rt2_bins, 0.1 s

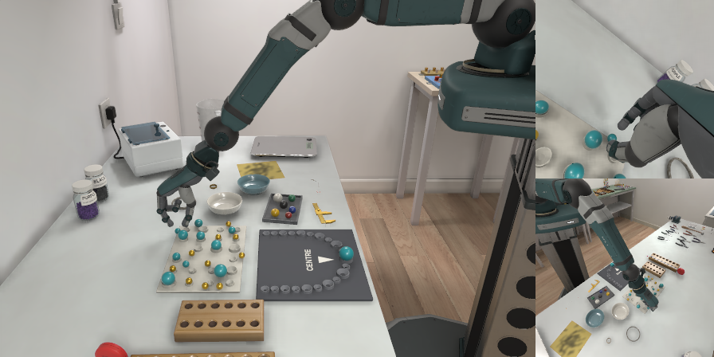R 681 319 39, -5 10 -99, 95 30 -1, 9, tips 16 29 123, 16 63 124, 7 43 73. Camera 172 1036 570, 33 -83 -44, -93 -36 -1

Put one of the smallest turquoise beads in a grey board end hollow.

0 128 128 125 128 128 128 237 127 121 130 127 136 130 128 128 130
